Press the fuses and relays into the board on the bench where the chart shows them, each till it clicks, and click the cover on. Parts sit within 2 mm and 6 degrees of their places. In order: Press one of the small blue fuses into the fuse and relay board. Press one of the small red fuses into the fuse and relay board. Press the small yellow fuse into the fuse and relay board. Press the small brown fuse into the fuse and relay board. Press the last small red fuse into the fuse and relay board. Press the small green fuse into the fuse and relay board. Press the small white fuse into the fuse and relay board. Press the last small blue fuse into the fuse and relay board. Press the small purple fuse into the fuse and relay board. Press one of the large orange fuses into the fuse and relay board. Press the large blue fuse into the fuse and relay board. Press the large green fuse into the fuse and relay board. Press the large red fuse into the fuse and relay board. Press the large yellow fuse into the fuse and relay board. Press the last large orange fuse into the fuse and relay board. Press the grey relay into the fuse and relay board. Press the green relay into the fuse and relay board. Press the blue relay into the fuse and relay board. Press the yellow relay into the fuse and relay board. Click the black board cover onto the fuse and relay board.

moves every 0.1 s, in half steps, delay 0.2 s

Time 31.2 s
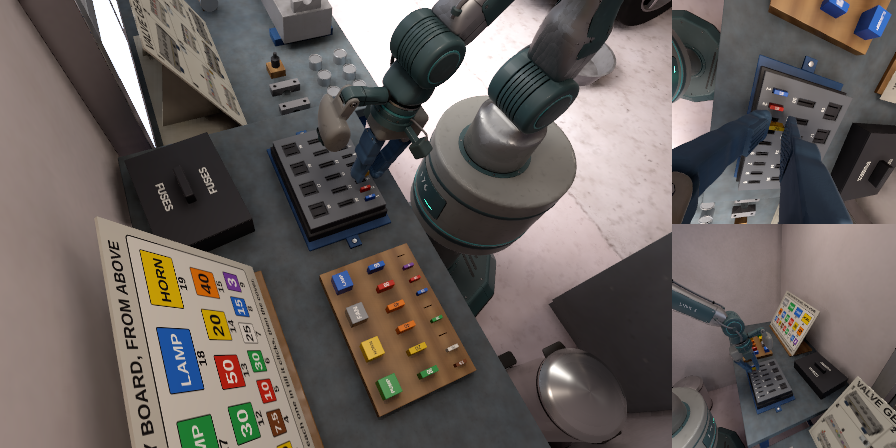C561 R518648355475596489411473463018e603532398

R502504500
R502502500
hold
hold
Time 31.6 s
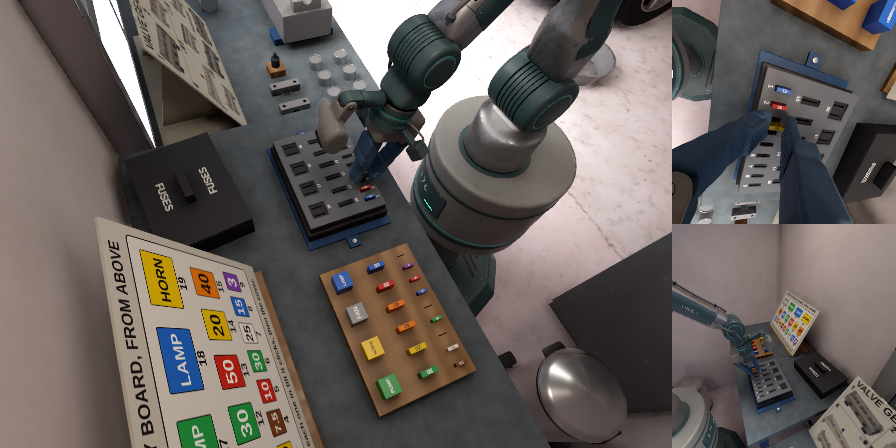C561 R518650355475596489411473463018e602532397

hold
R502502502500500500490
R502506502
R502508500
R502510500
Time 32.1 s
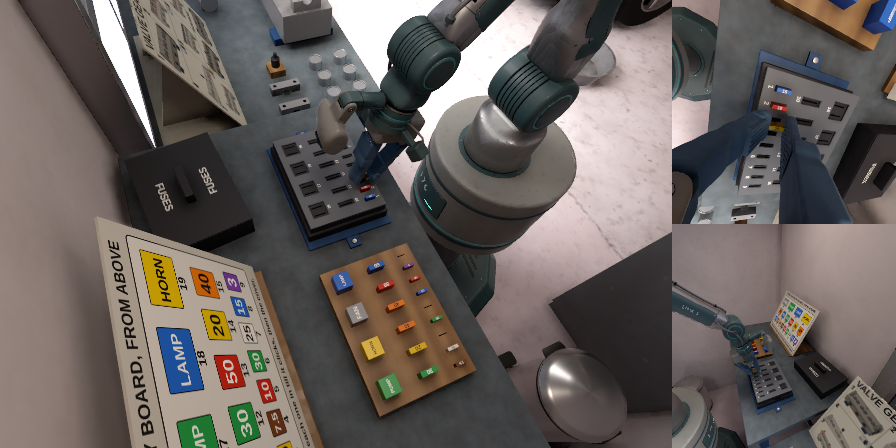C561 R518650355475596489411473463018e602532397

R502510500
R502510500
R502514500
R502516500
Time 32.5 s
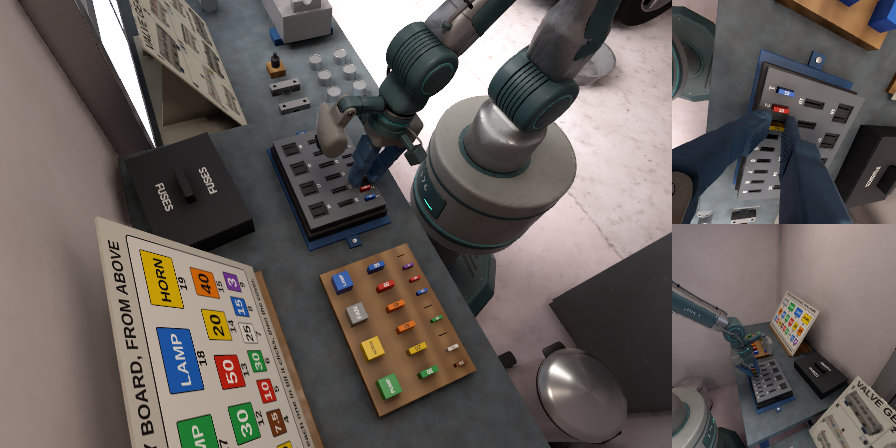C561 R518652355475596489411473463017e600532396

R504514503
hold
hold
R504502503500500500510
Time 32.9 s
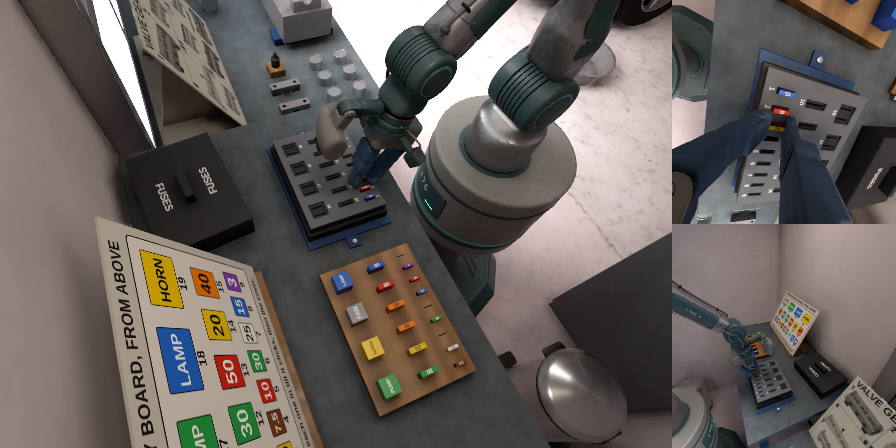C561 R518653355475596489411473463017e600532396

R504498503500500500504
R504496503
R504494503
R504486501
R504478501500500498500
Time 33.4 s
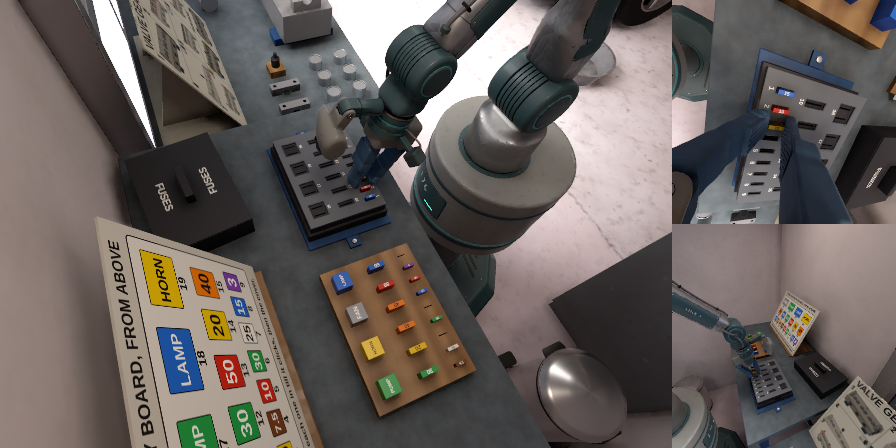C561 R518653355475596489411473463021e600532396

R509480504
R513486507500500500500
R515496507
R511502504
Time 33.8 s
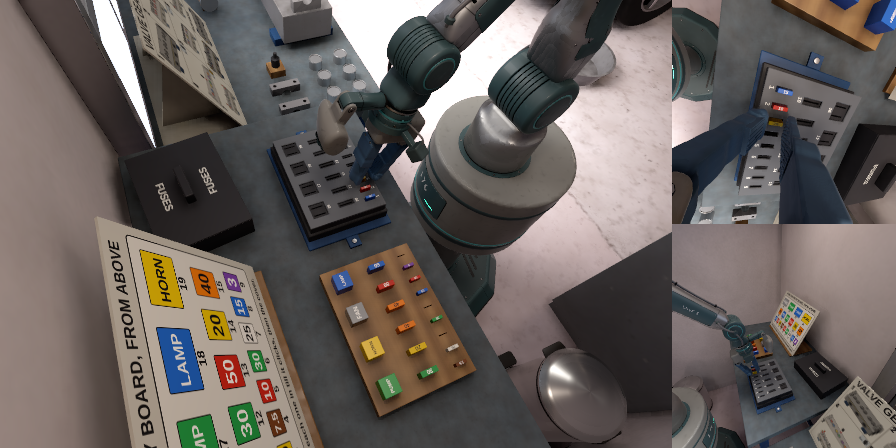C561 R519650355476596490411474463021e603532398

R506510503
R502512502
R502514502
R504514501
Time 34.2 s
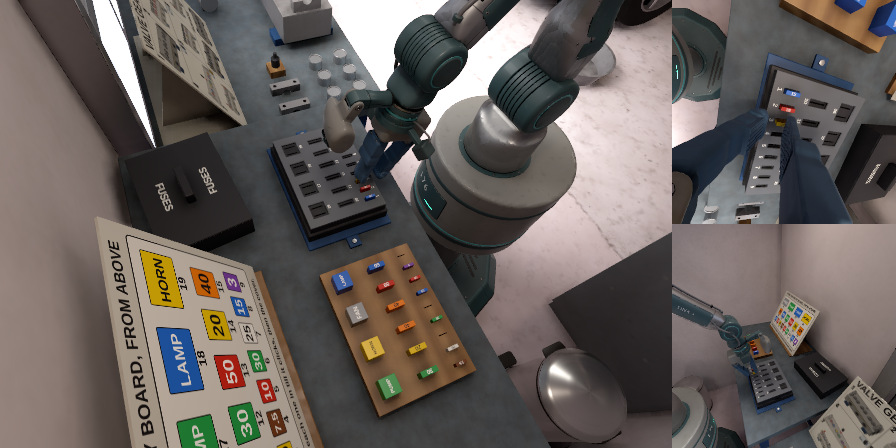C561 R521651356475596489411473463021e604532398

hold
hold
R502500500
R505488495
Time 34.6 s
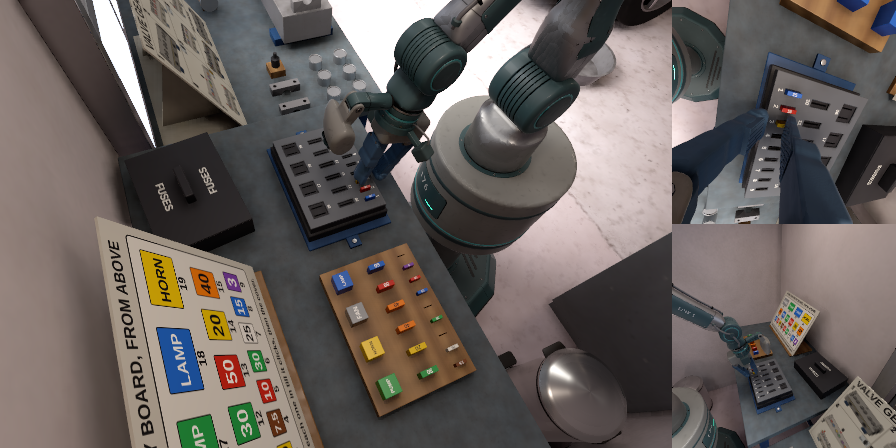C561 R521651356475596489411472464021e603532398

R513480476
R523480453
R529488432
R534494419
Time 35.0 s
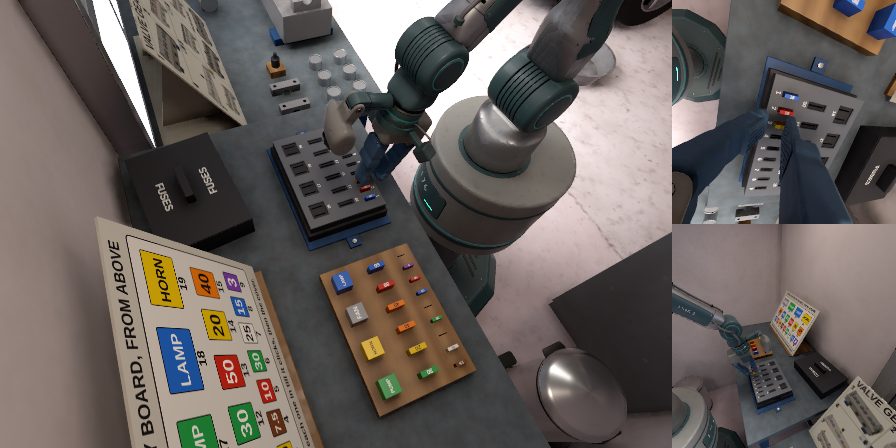C561 R523649353475596490411473463021e605532399

R540498408
R541498400
R544498396
R544498396
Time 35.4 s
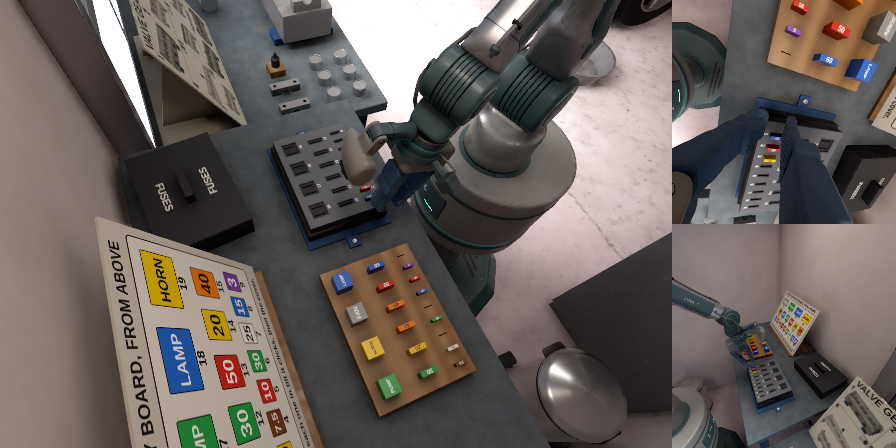C561 R530648335475596490411473463021e601532394

R544498398
R544498398
R544498396
R544498398498500500500
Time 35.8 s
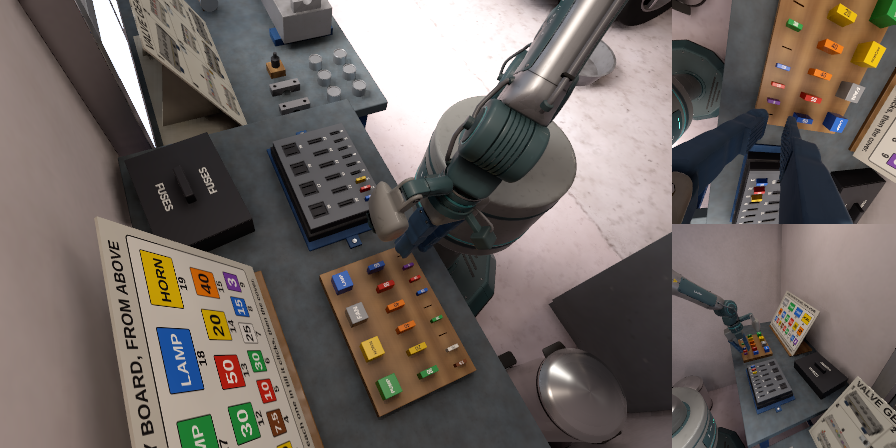C561 R540648310475596490411473463021e597533384

R542498398
R541498400
R538502409
R533506425
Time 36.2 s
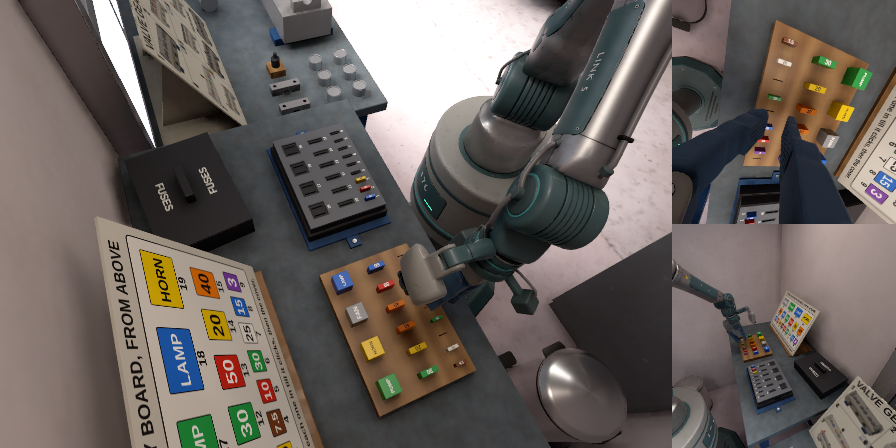C561 R549648288475596490411473464021e595537370

R525512444
R520516461
R512520478
R506520491
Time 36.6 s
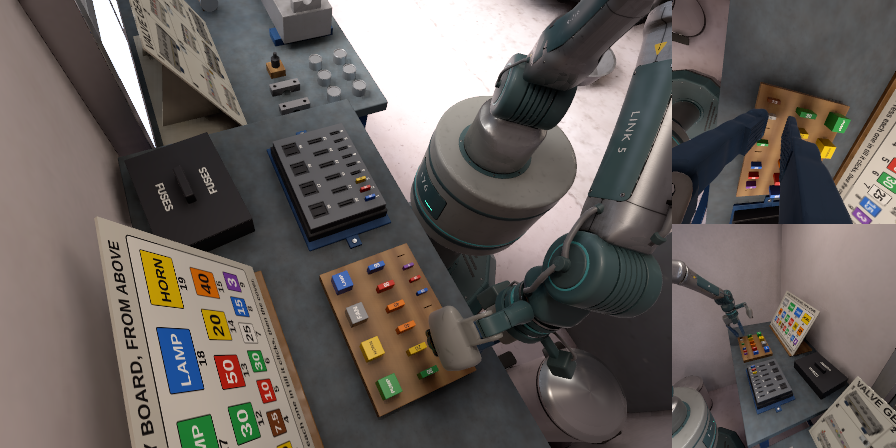C561 R555650275475596490411474464021e594541359

R502516498
R502508500
R502504502
R502502502
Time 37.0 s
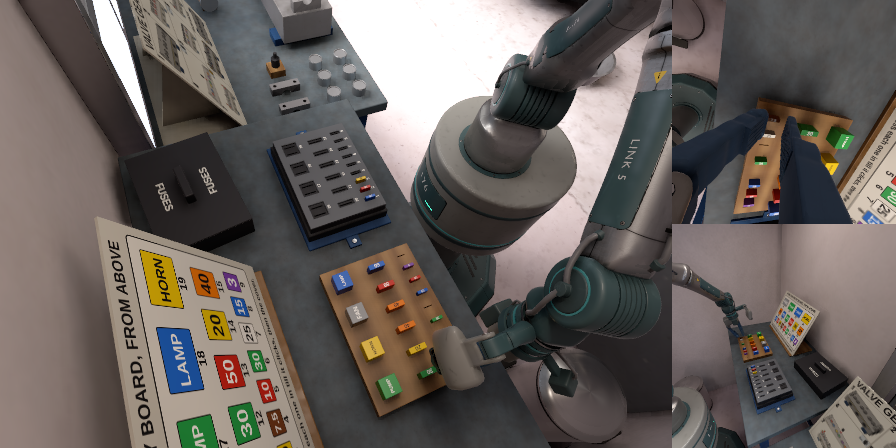C561 R556655273476596489411473464021e594542357

hold
hold
hold
R502504502
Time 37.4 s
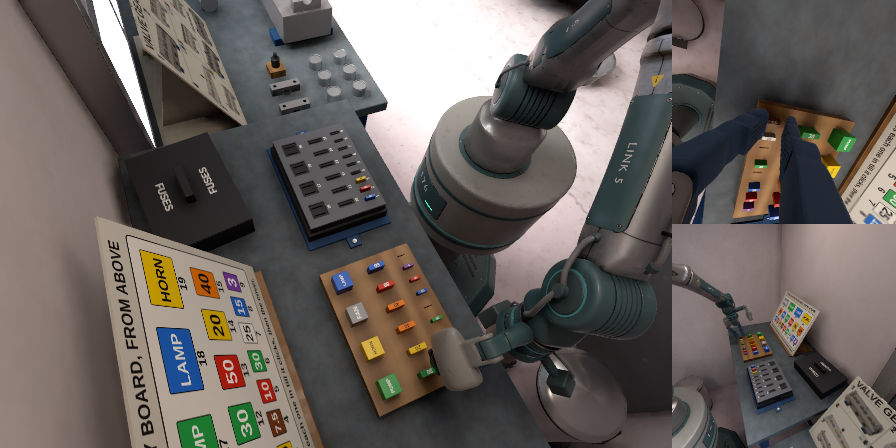C561 R556655273476596489411473464021e594542356

R502510502
R502512502
R502512502
R504508503
R504504503
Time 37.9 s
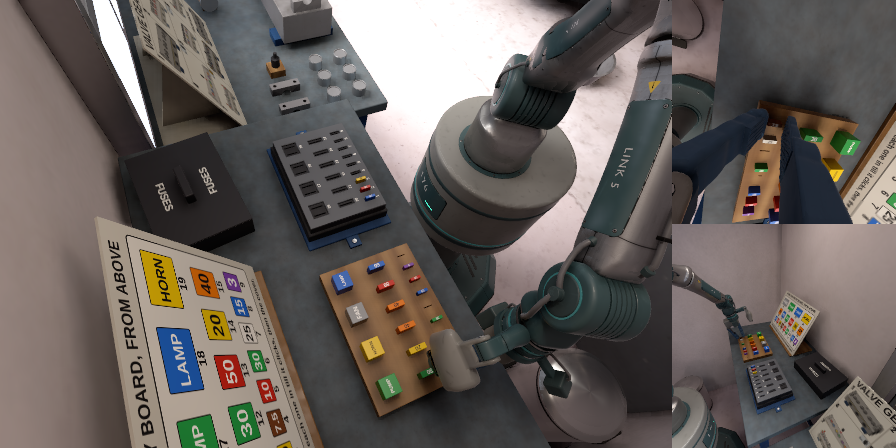C561 R556658273476596489411474464021e593543355

R502500502
hold
R502500502500500500492
hold
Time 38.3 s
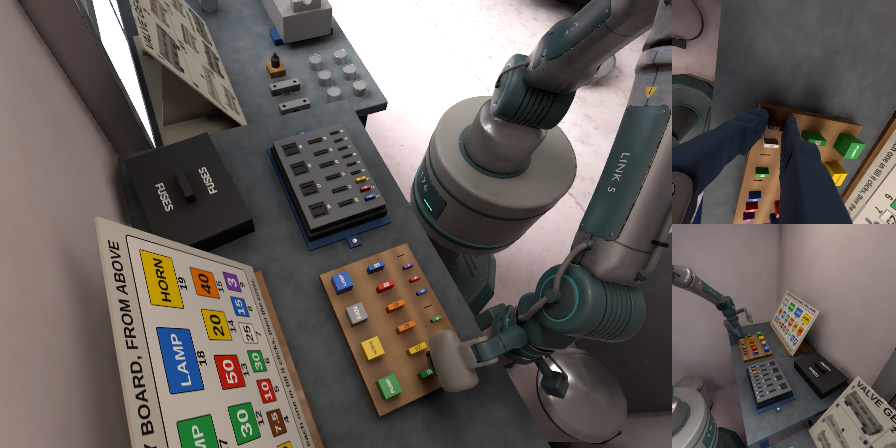C561 R556659273476596489411473464021e593543355

hold
hold
hold
R502498502498500500495
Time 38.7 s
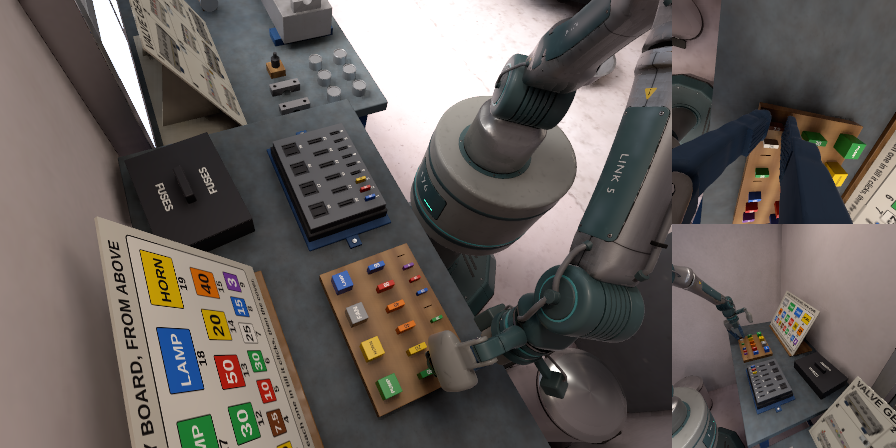C561 R556659273476596489411473464018e593543354

hold
R502498502500500500500
hold
hold
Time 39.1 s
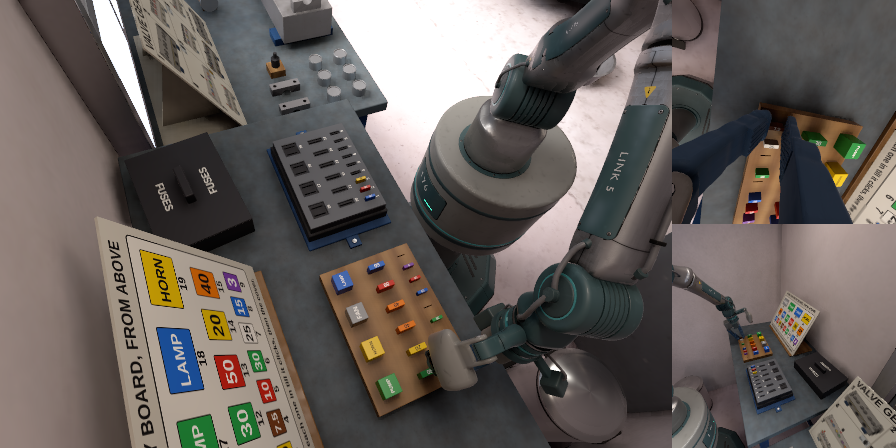C561 R556659273476596489411473464018e593543355

R502484502
R501470504
R501454506
R498448512
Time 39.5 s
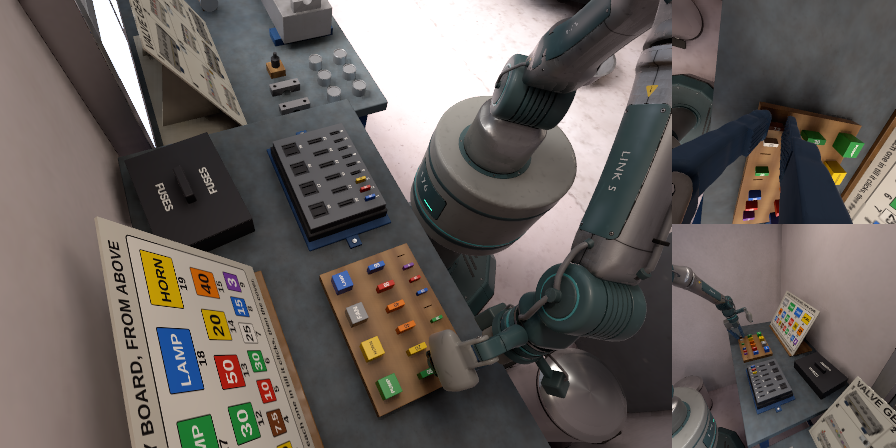C561 R556657273476596489411473464018e594542356

R485448534
R474456560
R464472585
R459488598
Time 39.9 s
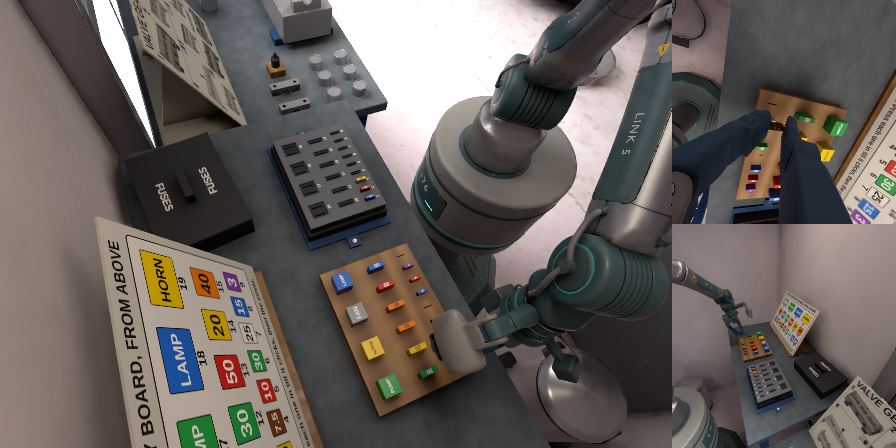C561 R553647280476596489411473464018e595538366

R456496602
R456496602
R456498604
R456498604
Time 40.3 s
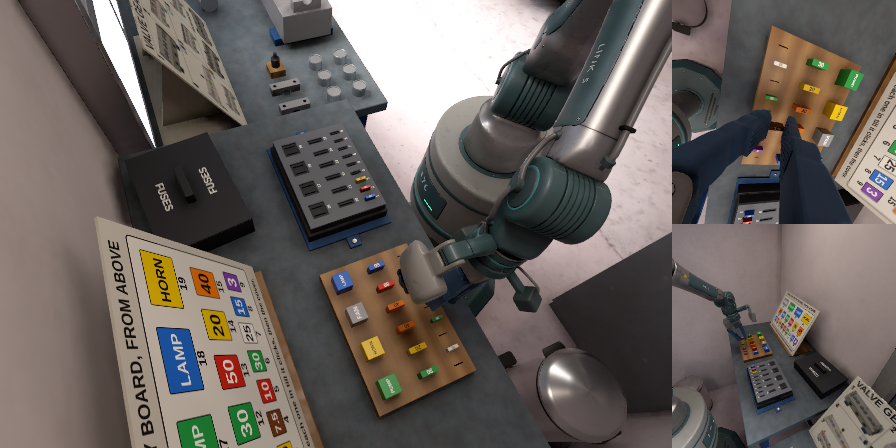C561 R543645300476596488411473464018e596534380

R456498602
R458496602
R456496604
R456498604
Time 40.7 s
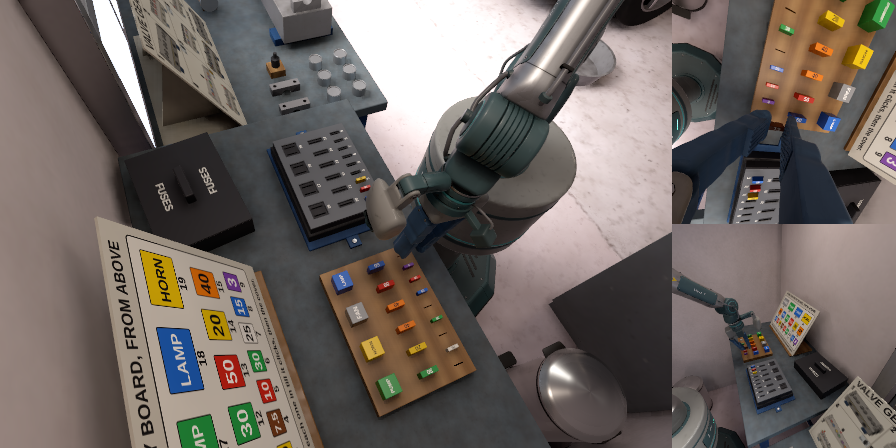C561 R532645325476596488411473464018e599532391

R456498604
R456498602
R461498590
R467498577502502500500
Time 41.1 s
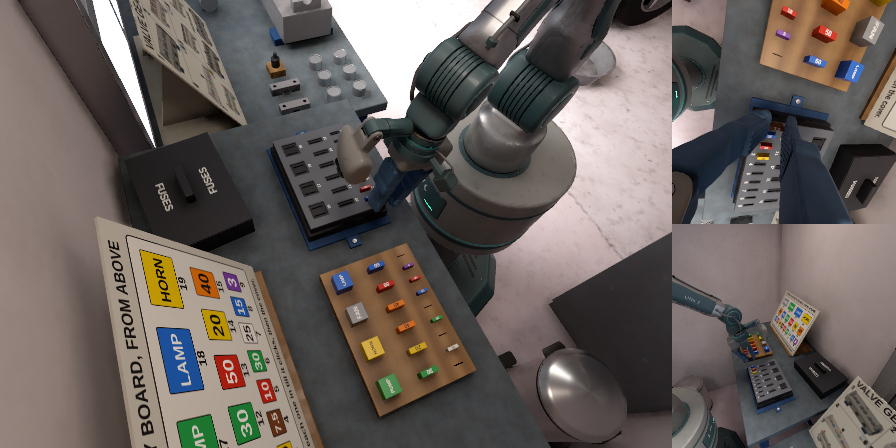C561 R523646346476596488411473464018e604532398

R474502562
R481506547
R486510532
R492512519
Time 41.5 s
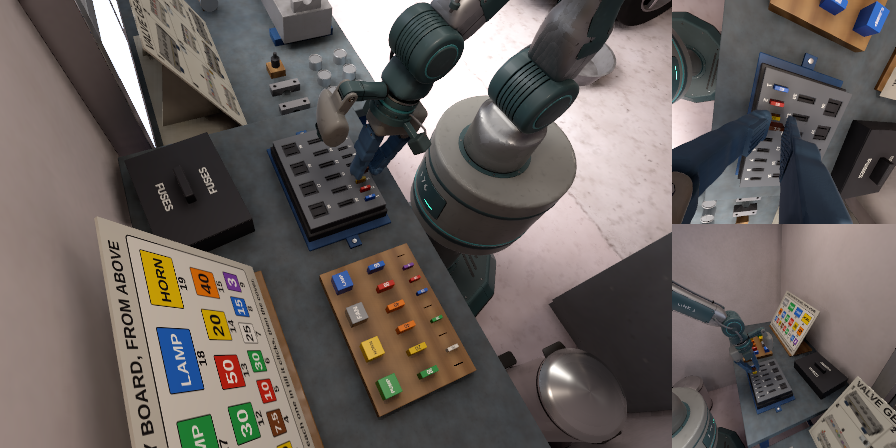C561 R517647358476596489411473464018e604532399

R497512507
R502510502
R502506500
R502502500
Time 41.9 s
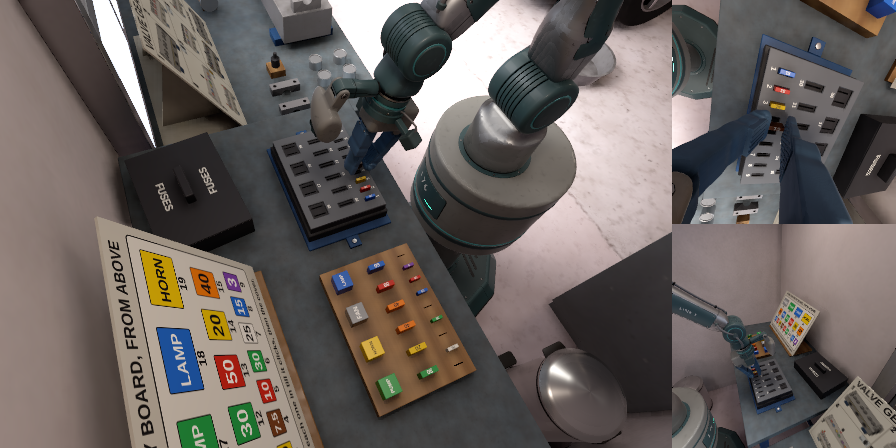C561 R516649360475596489411473464018e602532398

hold
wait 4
R502500500
hold
hold
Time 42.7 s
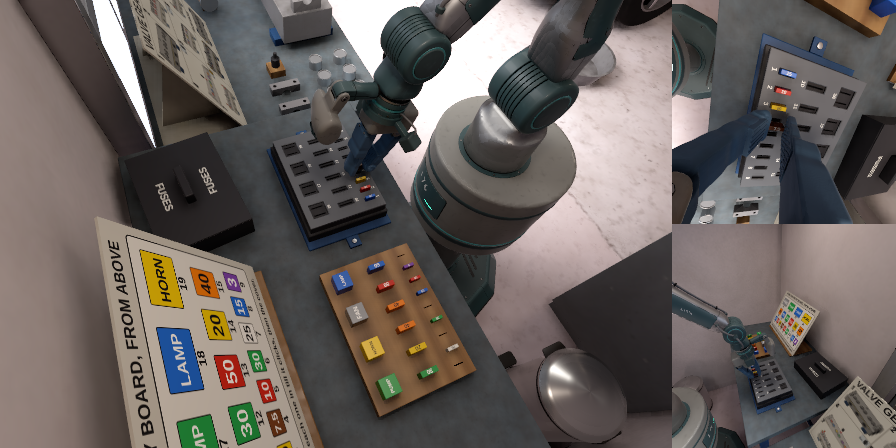C561 R516650360475596489411473464018e602532398

hold
R502500500500500500490
R502504500
R502508500
R502510500
R502510500
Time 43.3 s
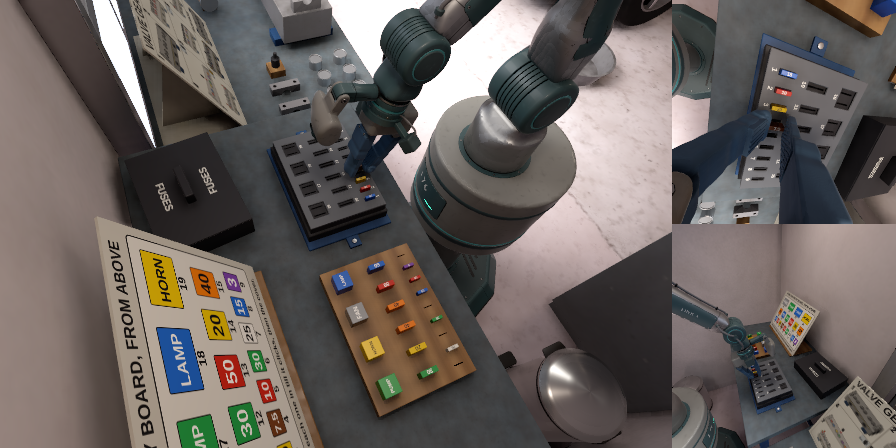C561 R516651360476596489411473464017e601532397

R502510502
R502514502
R502518502
hold
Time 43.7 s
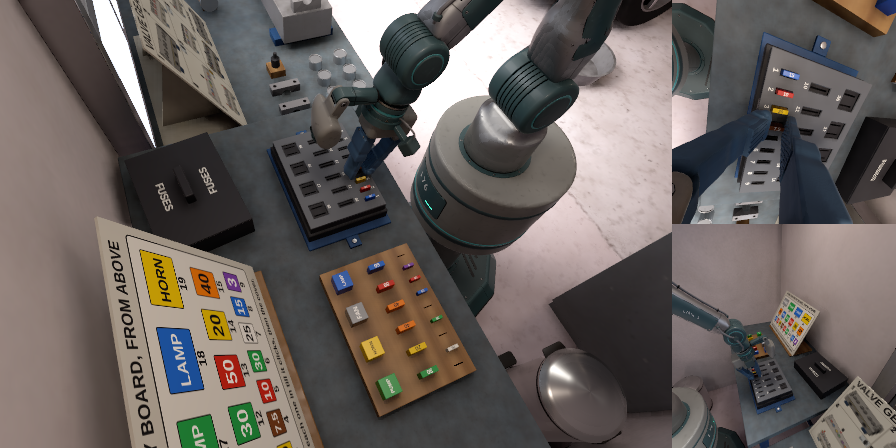C561 R516653359475596489411473464017e600532397

R502510500
hold
hold
R502504500500500500510
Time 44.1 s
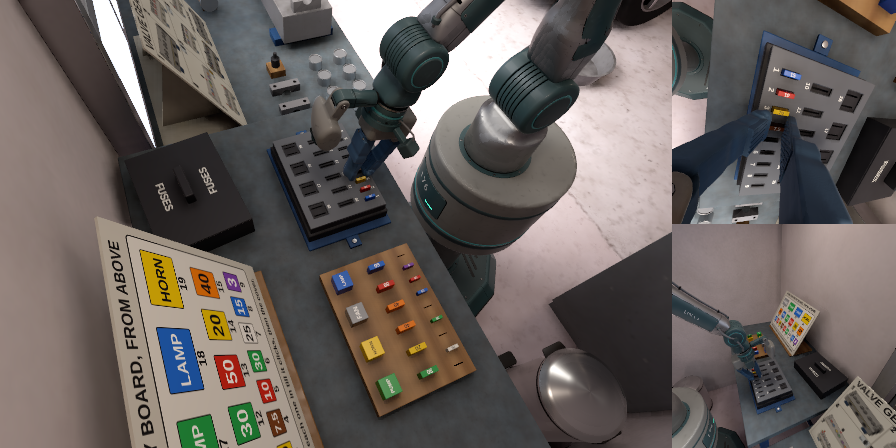C561 R516653360475596489411473464017e599532396

R502498500500500500504
R502496500
R506498503
R504488503
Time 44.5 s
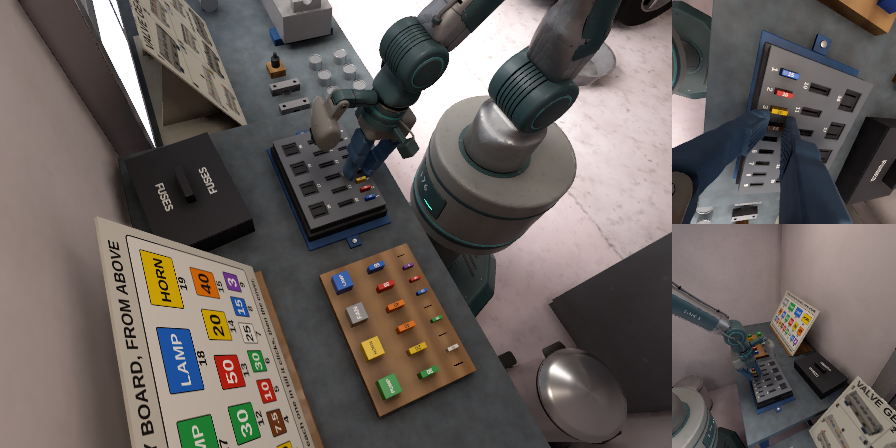C561 R516653359475596490411473464021e600532397

R504480503500498500500
R507478503
R513486507
R515496507
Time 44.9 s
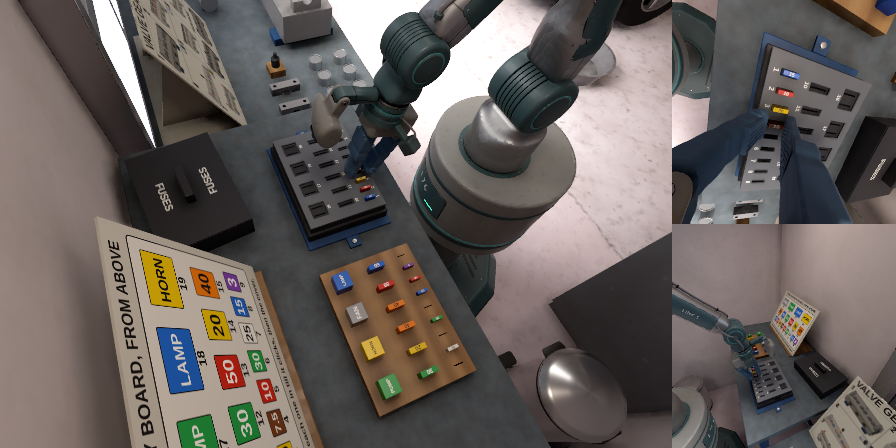C561 R517650360475596489411473463021e602532398

R511502504
R506508501
R504512501
R502514502
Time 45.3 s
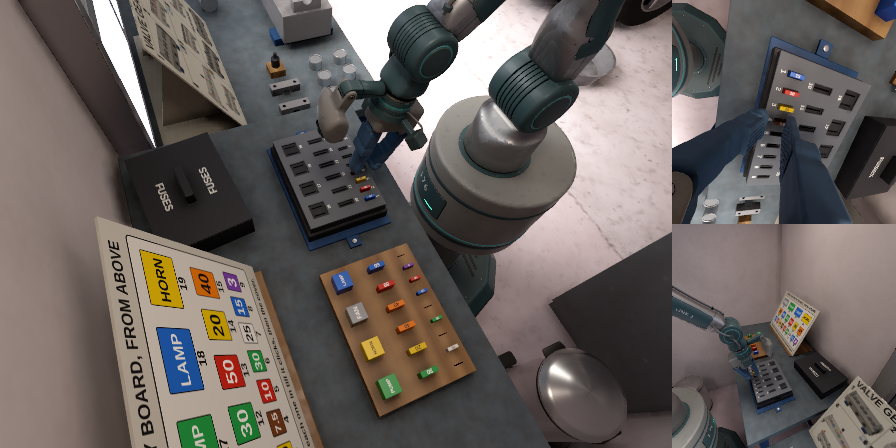C561 R519650361475596489411473463021e604532399

R502514502
R502516502
hold
hold
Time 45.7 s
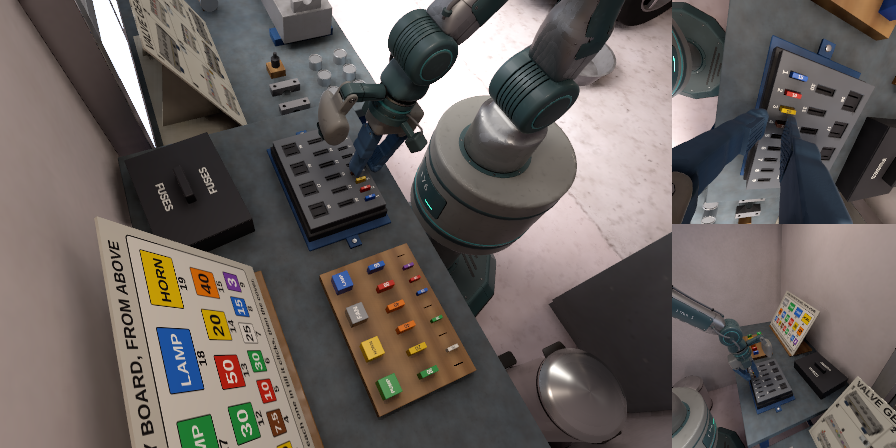C561 R519651361474596489411472463021e603532398

R502502500
R505490497
R510484480
R520480461
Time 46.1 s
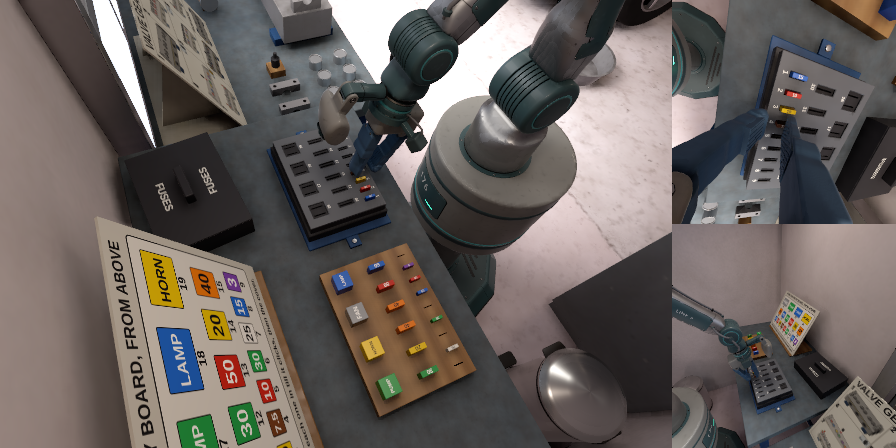C561 R519651361475596489411473463021e604532398

R527486442
R530492428
R534498419
R537498413
